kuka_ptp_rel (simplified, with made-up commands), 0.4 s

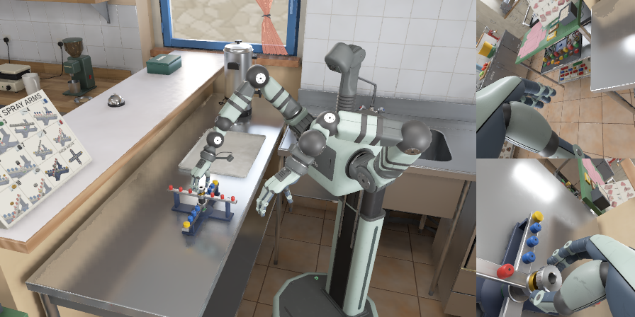R joints 145 14 -4 111 -11 -2 -32, 531 -227 127, -1 0 -100, 93 37 -1, 36, tips 14 15 104, 19 64 105, 5 64 105, -8 34 51. L joints 167 39 38 103 60 -24 -34, 494 267 354, 0 0 -100, -100 0 0, 81, tips 13 10 103, 18 -89 104, 3 -89 105, -11 -90 102. Torso joints 730. Base. Camera 975 1039 1005, -38 -79 -49, -90 43 0

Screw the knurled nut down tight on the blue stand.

R: PTP_REL {A1 -11.22, A2 6.02, A3 -0.52, A4 -22.12, A5 -21.38, A6 -34.12, A7 -31.57}
R: GRIP(32.6)
R: SET_thumb({thumb_x -0.7, thumb_y 3.7, thumb_z 0.0})
R: SET_index({index_x 0.0, index_y -3.7, index_z 0.0})
R: SET_middle({middle_x 1.0, middle_y -2.6, middle_z 0.0})
R: SET_ring({ring_x 0.0, ring_y -0.1, ring_z 2.1})
L: PTP_REL {A1 0.04, A2 -0.01, A3 0.03, A4 0.06, A5 0.03, A6 0.00, A7 0.05}
